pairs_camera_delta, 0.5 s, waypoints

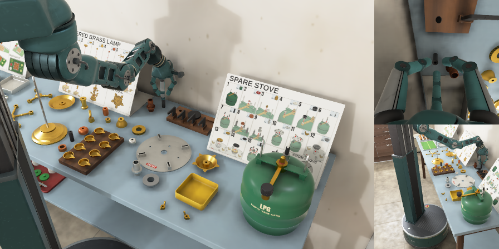R -103 -134 1584, 0 80 60, -86 31 -41, 28, tips 0 -22 152, 19 11 153, -20 11 153. Base. Camera 928, 0 -80 -61

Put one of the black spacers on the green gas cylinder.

position x=-1 y=-1 z=+3 rotation rx=+0.3 ry=-0.5 rz=-0.2 grip=+1 thumb thumb_x=+0 thumb_y=+0 thumb_z=+0 index index_x=+0 index_y=+0 index_z=+0 middle middle_x=+0 middle_y=+0 middle_z=+0 | base forward=+0 left=+0 turn_left=+0.0
